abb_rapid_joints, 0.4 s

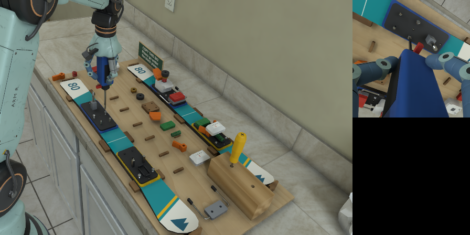R joints -36 12 97 -3 64 -52, 378 278 191, 0 3 -100, 2 100 3, 40, tips 0 -25 144, 25 15 146, -25 16 145. Torso joints 279. Base. Camera -21 -519 750, 53 58 -62, 80 -59 13
MoveAbsJ [-36.2,12.1,96.5,-3.4,63.9,-51.7], vmax, fine, tool0;
g_MoveTo 40.0;
Set_thumb [0.0,-25.2,144.4];
Set_index [24.9,14.5,145.7];
Set_middle [-25.5,15.7,145.4];
Set_torso [278.9];
Set_base [0.0,0.0,0.0];

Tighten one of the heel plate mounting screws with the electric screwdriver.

MoveAbsJ [-35.6,12.5,97.8,-2.9,61.8,-52.5], vmax, fine, tool0;
g_MoveTo 25.0;
Set_thumb [0.0,9.8,123.4];
Set_index [-24.0,-10.9,100.7];
Set_middle [23.3,-9.7,101.4];
Set_base [0.0,0.2,0.0];
